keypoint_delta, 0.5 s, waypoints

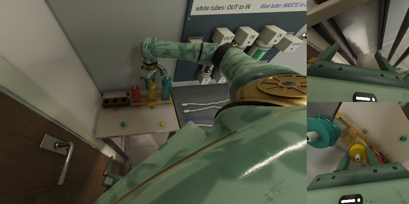R -14 451 446, 1 100 0, -51 0 -86, 47. L -177 701 92, 5 39 92, 86 46 -24, 110. Base. Head -39 54. Camera 1427, 0 81 59, 100 0 0

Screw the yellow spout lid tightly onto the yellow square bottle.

R500503500524498441478500556 L500500500 B500500500
